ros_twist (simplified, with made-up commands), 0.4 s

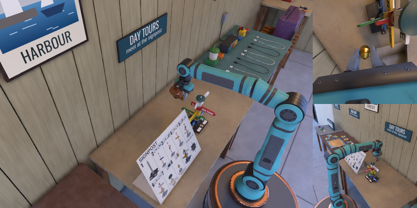R 637 32 222, 0 0 -100, -100 2 0, 26. Base. Camera 117 986 1203, 43 -57 -70, -79 -62 2

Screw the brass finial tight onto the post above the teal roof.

twist: {linear: {x: -0.127, y: -0.101, z: 0.126}, angular: {x: 0.00, y: -0.01, z: 0.87}}
gripper: {position: 0.000}
cmd_vel: {linear: {x: 0.000, y: 0.000}, angular: {z: 0.000}}
